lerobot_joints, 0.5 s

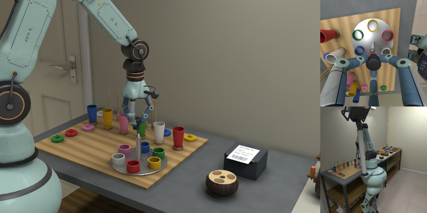R joints 25 16 120 4 40 -171, 370 -170 173, 1 1 -100, -80 60 0, 29, tips 0 -23 146, 20 11 145, -19 11 145. Torso joints 317. Base. Camera -617 -914 683, 79 51 -35, 55 -84 1
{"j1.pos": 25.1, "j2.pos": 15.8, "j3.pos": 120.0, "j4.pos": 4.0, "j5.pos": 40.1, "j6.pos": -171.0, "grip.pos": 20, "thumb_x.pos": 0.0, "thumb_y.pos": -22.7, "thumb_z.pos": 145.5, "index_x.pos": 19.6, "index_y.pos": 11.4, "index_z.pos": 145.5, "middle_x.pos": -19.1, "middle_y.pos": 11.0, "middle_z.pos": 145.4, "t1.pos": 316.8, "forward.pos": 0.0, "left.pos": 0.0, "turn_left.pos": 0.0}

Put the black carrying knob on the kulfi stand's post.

{"j1.pos": 25.7, "j2.pos": 17.0, "j3.pos": 119.2, "j4.pos": 3.4, "j5.pos": 39.6, "j6.pos": -172.1, "grip.pos": 10, "thumb_x.pos": 0.0, "thumb_y.pos": -10.1, "thumb_z.pos": 140.3, "index_x.pos": 4.2, "index_y.pos": 1.5, "index_z.pos": 137.2, "middle_x.pos": -3.9, "middle_y.pos": 2.6, "middle_z.pos": 137.9, "t1.pos": 316.8, "forward.pos": -0.2, "left.pos": 0.0, "turn_left.pos": 0.0}
